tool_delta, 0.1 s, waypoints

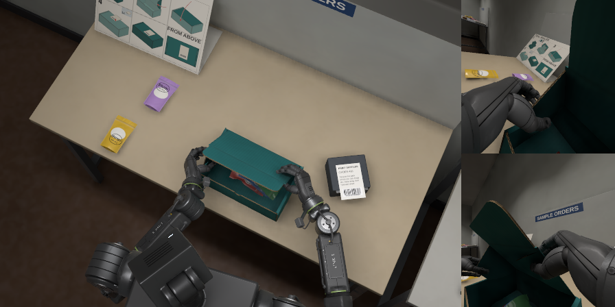R 101 1737 558, -78 43 45, 15 -57 81, 5, tips 12 32 103, 17 49 105, 3 50 105, -11 50 101, -23 48 92. L -112 1794 642, 64 50 59, 68 0 -73, 34, tips 13 -16 105, 18 -63 105, 3 -63 105, -10 -63 102, -23 -65 91. Base. Camera 1927, -2 94 34, 100 3 0

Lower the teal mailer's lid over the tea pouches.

R500499500500500500495t501518492i500488496m501495497r500499500l500499500 L491508465491489505502t500500500i500499500m500499500r500501500 B500500500
